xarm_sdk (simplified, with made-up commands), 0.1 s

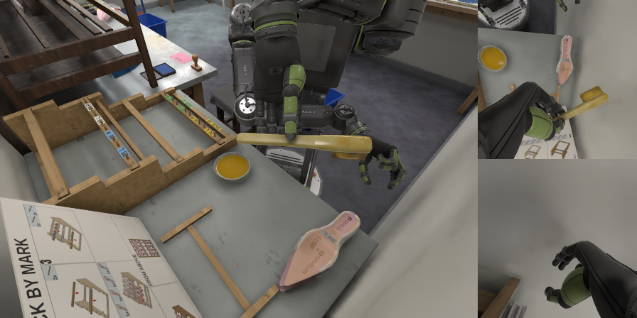R 430 280 871, 96 6 -28, -3 99 10, 41, tips 15 19 124, 23 74 125, 6 75 125, -10 40 66, -21 39 60. L 642 33 1161, 90 25 -35, 38 -9 92, 4, tips 14 -38 123, 21 -56 127, 4 -59 125, -12 -58 121, -28 -65 110. Base. Camera 901 40 1387, -63 -21 -75, -31 95 -1
right.set_servo_cartesian([430.1, 280.4, 871.4, 159.3, 72.8, 162.1])
right.set_gripper_position(360)
right.move_thumb(15.4, 18.9, 124.0)
right.move_index(23.4, 74.4, 125.2)
right.move_middle(6.0, 74.6, 124.9)
right.move_ring(-9.9, 40.0, 66.1)
right.move_little(-21.5, 39.0, 59.7)
left.set_servo_cartesian([641.6, 32.8, 1160.7, 111.0, -10.3, 101.8])
left.set_gripper_position(34)
left.move_thumb(13.7, -38.4, 123.3)
left.move_index(21.5, -55.7, 127.1)
left.move_middle(3.9, -58.8, 125.2)
left.move_ring(-12.3, -58.4, 121.2)
left.move_little(-27.9, -64.7, 109.6)
base.move(0.0, 0.0, 0.0)

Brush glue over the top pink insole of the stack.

right.set_gripper_position(359)
right.move_thumb(15.8, 19.5, 124.0)
right.move_index(23.4, 74.6, 125.2)
right.move_middle(6.0, 74.8, 124.9)
right.move_ring(-9.9, 40.0, 66.2)
right.move_little(-21.2, 39.1, 59.8)
left.set_gripper_position(0)
left.move_thumb(15.0, -49.3, 119.5)
left.move_index(20.6, -46.6, 124.1)
left.move_ring(-12.2, -56.5, 120.5)
base.move(0.1, 0.0, 0.0)
